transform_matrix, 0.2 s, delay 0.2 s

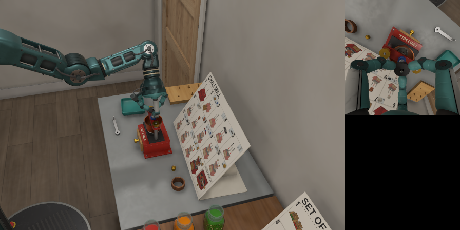R 584 -174 178, 0 -1 -100, 33 94 -1, 30, tips 0 -25 135, 20 11 136, -19 11 136. Base. Camera 73 -985 1025, 44 59 -67, 82 -58 3
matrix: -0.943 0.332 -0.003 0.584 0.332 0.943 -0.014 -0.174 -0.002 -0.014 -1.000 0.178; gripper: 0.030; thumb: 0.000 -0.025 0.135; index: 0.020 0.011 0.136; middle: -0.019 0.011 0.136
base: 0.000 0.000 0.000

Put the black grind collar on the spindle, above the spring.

matrix: -0.943 0.332 -0.003 0.584 0.332 0.943 -0.013 -0.173 -0.001 -0.014 -1.000 0.165; gripper: 0.016; thumb: 0.000 -0.021 0.134; index: 0.015 0.005 0.132; middle: -0.015 0.006 0.133
